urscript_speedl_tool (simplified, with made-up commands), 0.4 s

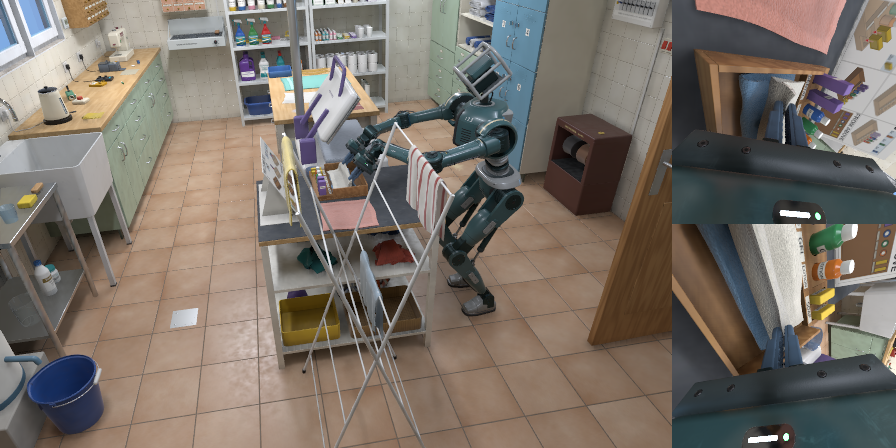R 1 1055 2318, -66 75 -9, -74 -66 -12, 4. L 31 1052 2126, -66 74 -10, -73 -67 -11, 6. Base. Camera 1134, -2 52 85, 100 4 0

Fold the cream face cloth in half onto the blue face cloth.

right: speedl(in_tool([0.002, -0.049, 0.002, 0.05, 0.00, -0.01]), a=5)
right: rq_move(255)
left: speedl(in_tool([0.001, -0.047, 0.002, 0.04, -0.01, 0.00]), a=5)
left: rq_move(239)
set_base([0.000, 0.000, 0.000])
